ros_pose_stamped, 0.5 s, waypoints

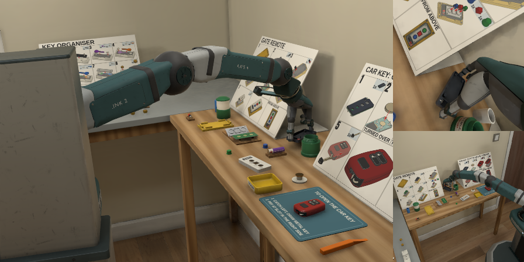R 466 -689 36, -4 -4 -100, 56 -83 1, 64, tips 15 -8 124, 15 99 125, 6 44 68. Base. Camera -802 -199 514, 94 -13 -32, -16 -99 -7
pose: {position: {x: 0.4664, y: -0.6886, z: 0.0361}, orientation: {x: 0.956, y: 0.293, z: -0.027, w: 0.011}}
gripper: {position: 0.0644}
thumb: {thumb_x: 0.0153, thumb_y: -0.0079, thumb_z: 0.1239}
index: {index_x: 0.0153, index_y: 0.0988, index_z: 0.1250}
middle: {middle_x: 0.0063, middle_y: 0.0442, middle_z: 0.0679}
base: {forward: 0.0000, left: 0.0000, turn_left: 0.000}

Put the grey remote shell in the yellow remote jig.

pose: {position: {x: 0.4257, y: -0.6204, z: 0.0697}, orientation: {x: 0.956, y: 0.293, z: -0.027, w: 0.013}}
gripper: {position: 0.0490}
thumb: {thumb_x: 0.0153, thumb_y: -0.0018, thumb_z: 0.1251}
index: {index_x: 0.0153, index_y: 0.0921, index_z: 0.1263}
middle: {middle_x: 0.0063, middle_y: 0.0443, middle_z: 0.0678}
